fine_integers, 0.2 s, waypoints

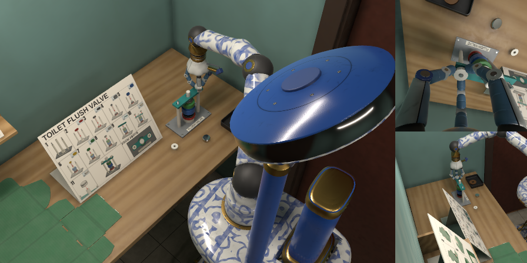R 516 -357 165, 0 0 -100, 33 94 0, 23, tips 0 -20 146, 18 6 146, -16 10 146. Base. Camera -244 680 1472, 37 -50 -78, -80 -59 0
51573,-35673,16489,5294,30963,25,2274,0,-2029,14569,1779,647,14602,-1628,958,14572,0,0,0

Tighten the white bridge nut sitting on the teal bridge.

51580,-35682,16463,12374,28869,24,685,0,-829,13969,-221,146,13602,-28,58,13672,4,-4,1
